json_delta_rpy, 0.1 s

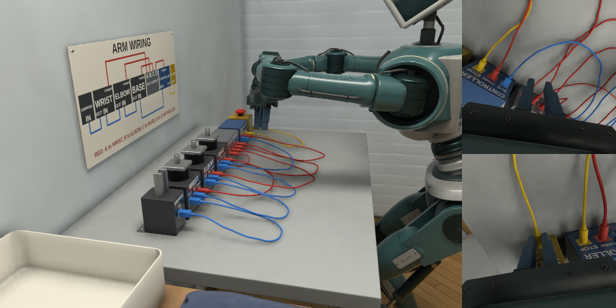R 587 -85 56, 9 2 -100, -22 98 0, 12. L 488 83 110, 8 6 -99, -63 77 0, 19. Base. Camera -39 1297 483, 45 -83 -34, -89 -46 -3

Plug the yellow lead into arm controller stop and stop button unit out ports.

{"right": {"position": {"x": 3.6, "y": 1.4, "z": 0.0}, "grip": 0.00}}
